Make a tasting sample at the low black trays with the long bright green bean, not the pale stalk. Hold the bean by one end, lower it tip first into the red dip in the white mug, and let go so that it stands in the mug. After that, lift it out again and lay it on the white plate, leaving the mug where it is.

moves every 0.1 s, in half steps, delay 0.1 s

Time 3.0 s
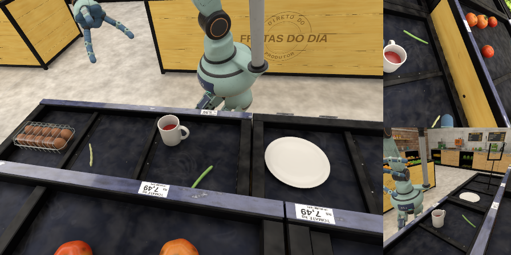C548 R426570404549541423423479439142t500418647i571541647m429541647e476519476

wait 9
Rt500501500i499500500m501500500
R508504491504494509500t500512500i490494500m510494500
R518510483508486518500
R531518468514476532500t500510499i491495499m509495499
R542526456516468542500t500507499i491495499m509495499
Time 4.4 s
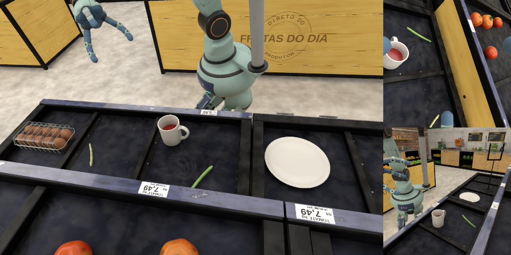C548 R428571402550546427428476435128t500428647i562536647m438536647e477519475

R550532449516462548500t500506500i490495500m510495500
R554536446518456553500t500505500i490494500m510494500
R557536444516452552500t500506500i489494500m511494500
R557538442514450550500t500507500i490494500m510494500
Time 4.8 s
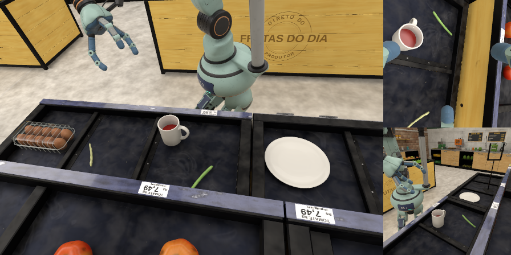C548 R439579392547571448460465415106t500436647i552530647m448530647e481518471

R557542442510448549500t500508500i490494500m510494500
R559546443509448547500t500508500i490494496m510494496
R558546447507448544500t500509500i490494492m510494492
R556546446505446544500t500509500i488493487m512493487
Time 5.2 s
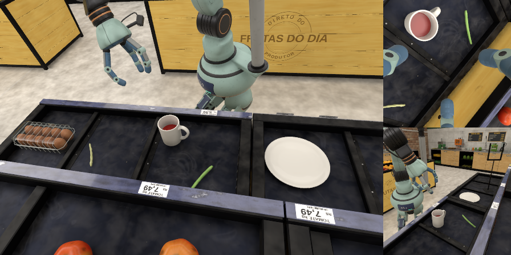C548 R451588380533590471508466406081t500445646i539523646m461523646e485518465

R556548446505442544500t500510498i489494490m511494490
R556550448503442544500t500512493i490494494m510494494
R553552450502442541500t500512490i491495498m509495498
R551552453502442539500t500512488i495497499m505497499
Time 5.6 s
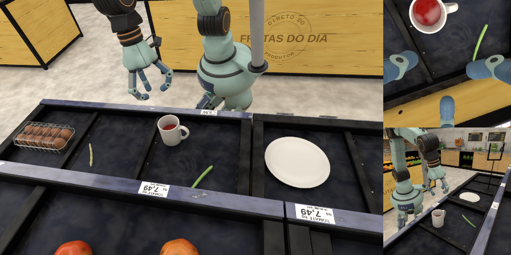C548 R462599369511598484555481419051t500458644i526515634m474515634e489519458

R551554453502440539500t500511492i495497499m505497499
R548556455502440539500t500508496i497498500m503498500
R545556458502440537500t500506499
R543556462503438535500t500505500
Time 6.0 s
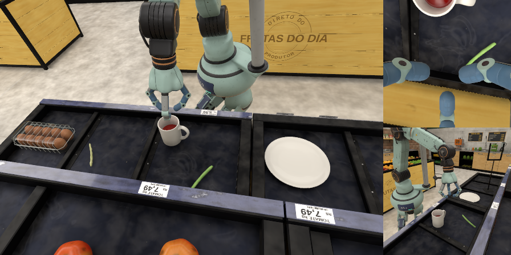C548 R473611359488598486587504452032t500472633i519511633m481511633e494522449

R542558464503436535500t500505500
R538558465503438533500i498499499m502499499
R535560469506438532500t500504498i496498497m504497497
R530564472506436532500t500501500i501500500m499500500
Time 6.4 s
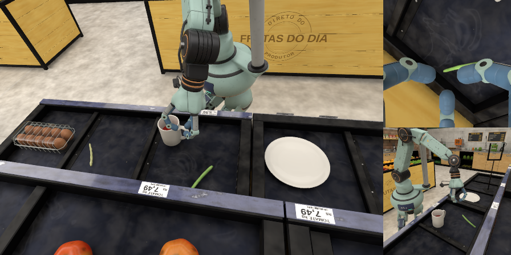C548 R481623350471593478596529496026t500478633i518510633m482510633e499525442

R528564475506434530500i502501501m498501501
R524564481507436526500
R518568483508444522500
R513568486509454516500
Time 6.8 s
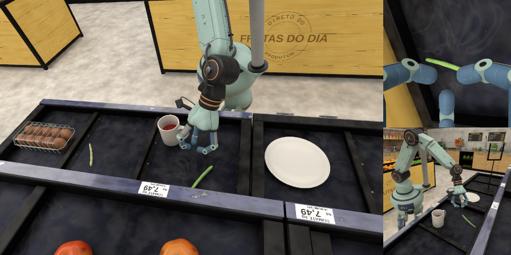C548 R487635345464588468580547537025t500479632i518510632m482510632e502530434

R508558491506470509500
R503540496505486505500
R502522498
hold
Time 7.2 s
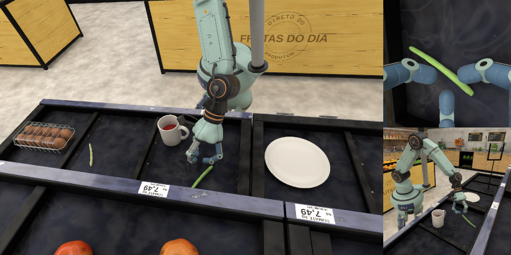C548 R490649342464586463560551561026t500479632i518510633m482510633e503535428

hold
hold
hold
R505506495
R515514489
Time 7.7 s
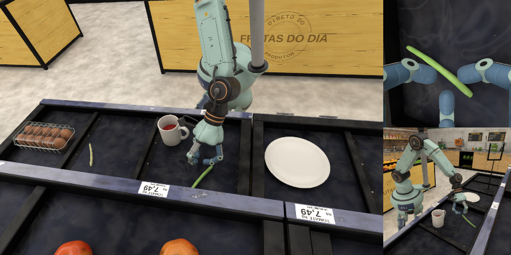C548 R490650342464586463560551561026t500479632i518510633m482510633e503536427

R522528484
R524536483500498500500
R519538488
R509534494
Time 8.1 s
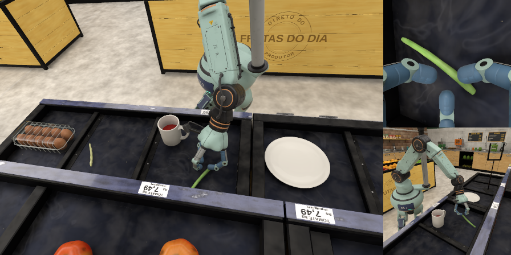C548 R494655339464586463560551562026t500479632i518510633m482510633e505540423

R502528498
R500522500
R500518500
R500512500
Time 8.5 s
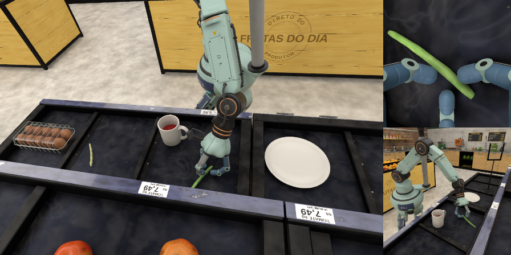C548 R495661338464586463560551562026t500479632i518510633m482510633e506544420

R500508500
hold
R498506500i500502501m500502501
hold
Rt500505500i496500501m504500501
Ri496499501
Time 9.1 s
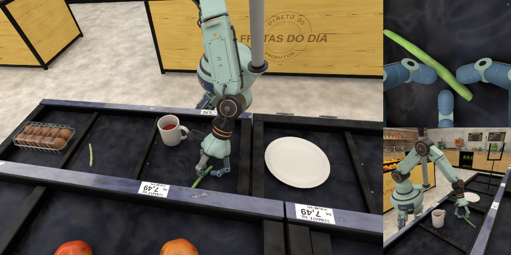C548 R496662338465586463560551562025t500479632i518509632m482509632e506544419

Rt500505500i496499501m504499501
Rt500504500i496499501m504499501
Rt500504500i496499500m504499500
Rt500504500i496499500m505499500
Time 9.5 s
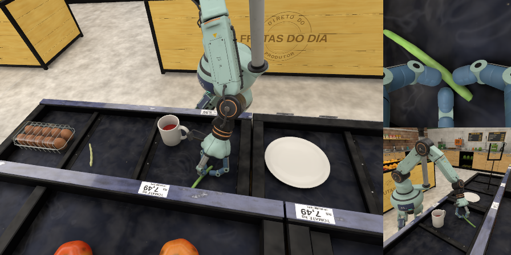C548 R496662338465586463560551562015t500485632i514507632m486506632e506545419

Rt500499500i500501500m505499500
Rt500499500i499500500m501501500
Rt500502498i496498497m504499497
Ri495498497m504499497
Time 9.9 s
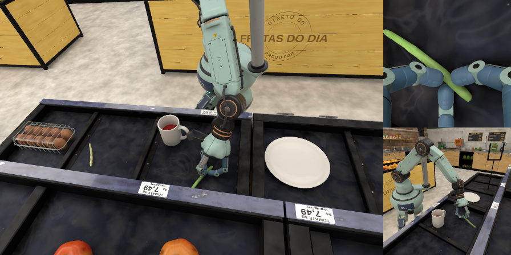C548 R496663338465586463560551562011t500486632i513506633m488505633e506545419

hold
hold
Rt500501500
Ri495499497m505500497
Rt500500501
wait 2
R498500500
R498492498
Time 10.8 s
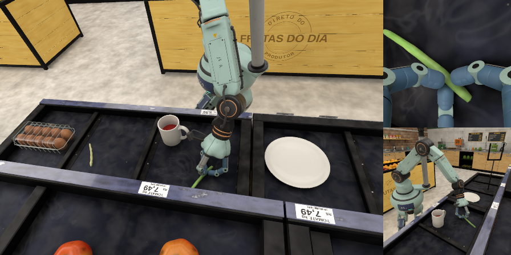C548 R496663338465586463560551562009t500488631i512506632m488505632e506545419

R501480496
R503466496498502500500i494499497m506500497
R505450497495506497500
R505434495491510492500t500501499i495498497m504499497
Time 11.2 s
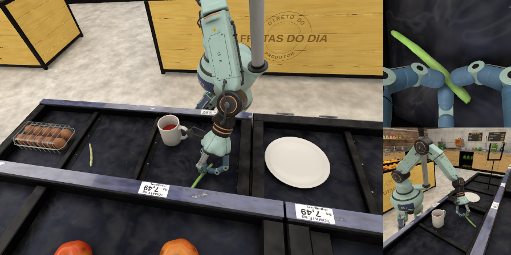C548 R496657337465586462561552561009t500488631i512506632m488505632e506543421

R501418496487522483500
R496408501483536474500
R490408510480546467500
R485414515481552463500
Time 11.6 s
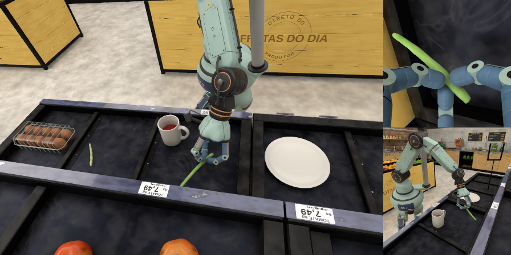C548 R496639337469586460578547541009t500489631i512505632m488505632e505534430

R477422522483556462500
R472430527484556460500
R469434532486556458500
R466442536488556459500i495499498
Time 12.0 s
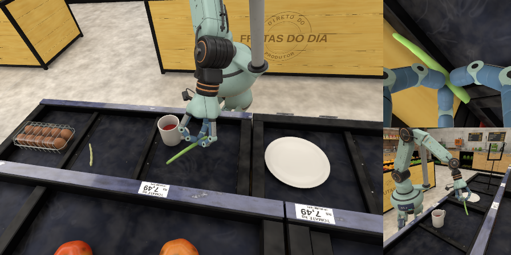C548 R491622342479588459597523498009t500489631i512505632m488505632e501525442

R464450537488556459500
R461456541488556459500
R460464543490556459500
R460470543492556460500
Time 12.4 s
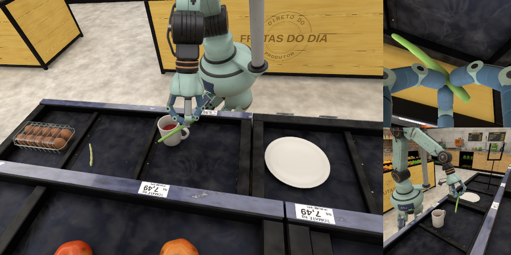C548 R483612351489590457590491458008t500489631i512505632m488505632e497519455

R460476543494556460500
R460484543494556460500
R461492541495556458500
R464498537496556458500
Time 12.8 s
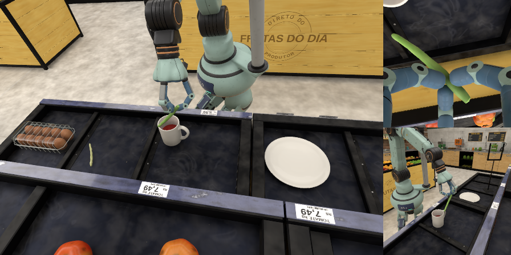C548 R474607360498589455557464427008t500489631i512505632m488505632e495515465

R468504534498552461500
R473508529497548465500
R479508522499538473500
R487508514500524482500
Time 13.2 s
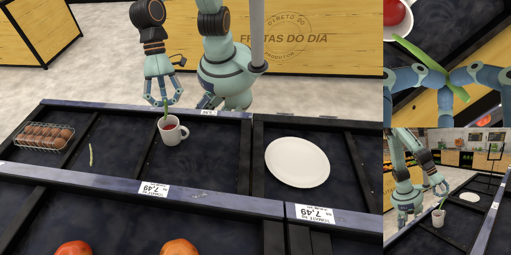C548 R468608367506587451514451414008t500489631i512505632m488505632e494514469

hold
R500502502500502498500
hold
R500500500
hold
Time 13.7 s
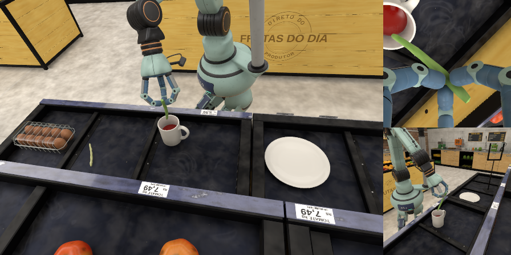C548 R467609368507587451505450413008t500489631i512505632m488505632e494514470

R500510500
R498522502500502500500
R498540502502504498500
R495552503502504498500
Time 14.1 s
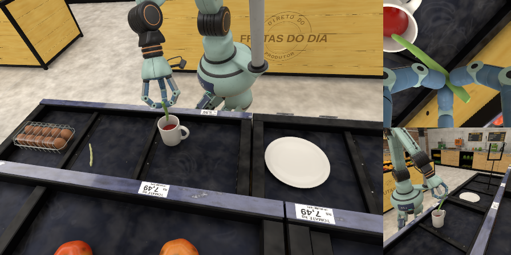C548 R467611368507587451504451413008t500489631i512505632m488505632e493514469

R495560503502504498500
R495562503
R495562503502504498500
R495556503
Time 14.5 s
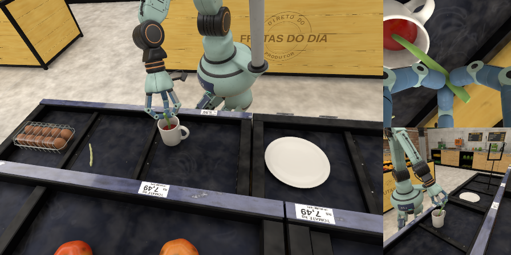C548 R465625369507588452501452412008t500489631i512505632m488505632e490517463

R498544502
R498532502500502500500
R500520502
R500510500
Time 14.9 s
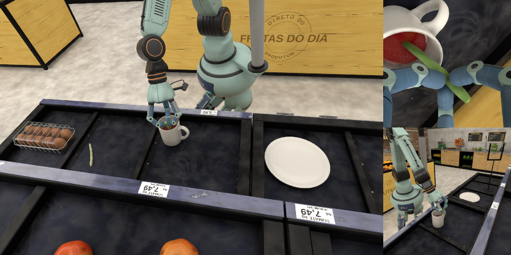C548 R465634369507588453499453412008t500489631i512505632m488505632e487520458

R500504500
hold
hold
Ri498500499m502500499
Ri499500500m501500500
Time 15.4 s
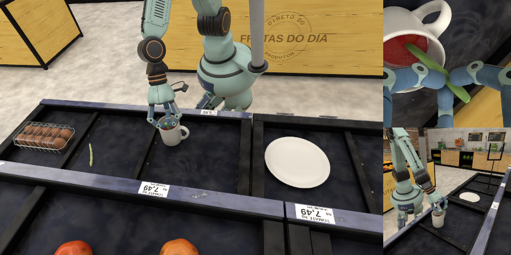C548 R465635369507588453499453412008t500489631i512505632m488505632e487520457

Rt500498500i502501500m498501500
Rt500495500i504502500m496502500
Rt500492501i507505500m493504500
Rt500493501i505504500m495504500
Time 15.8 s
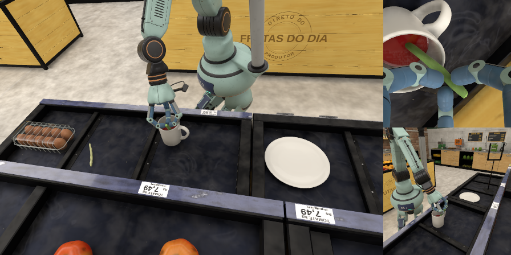C548 R465635369507588453499453412014t500486631i514506632m486506632e487520457

Rt500495501i503503500
Rt500497501m499502500
hold
hold
R500488502
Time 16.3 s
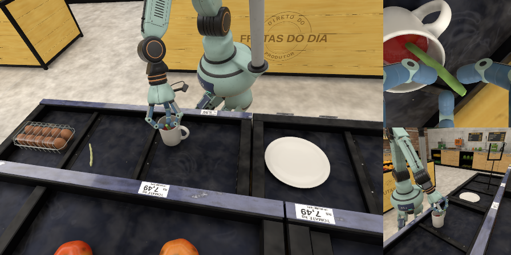C548 R465635369507588453499453412025t500479632i518510632m482510632e487520457

R499474504
R499460504
R499452506
R499454506
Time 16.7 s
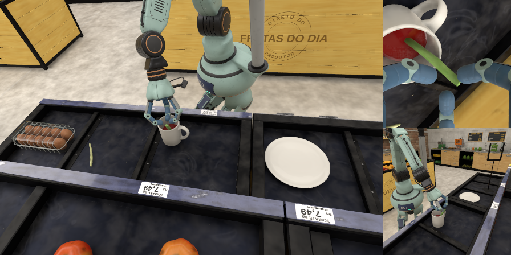C548 R465630370507588453499453412026t500479632i518510632m481510632e488519460

R499468504
R500484500
hold
hold
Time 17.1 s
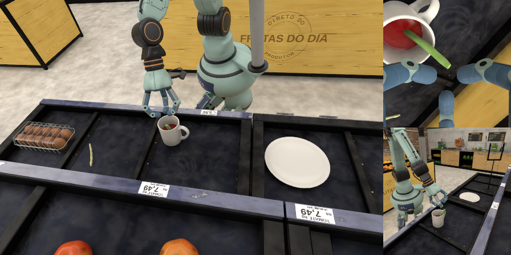C548 R464623371507588453499453412026t500479632i518510632m481510632e490517464

hold
R500512500498496500500
R498526498496492499500
R497540495496488497500
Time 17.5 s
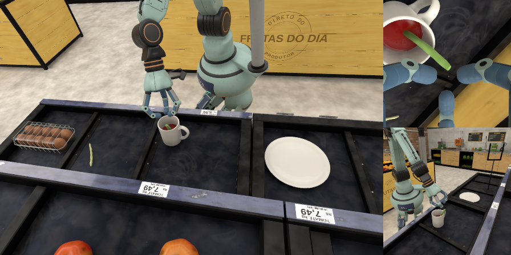C548 R465624371508588452501452412026t500479632i518510632m481510632e490517464

R497548493496486497500
R499546494496488499500
R501536494496492499500
R501524496
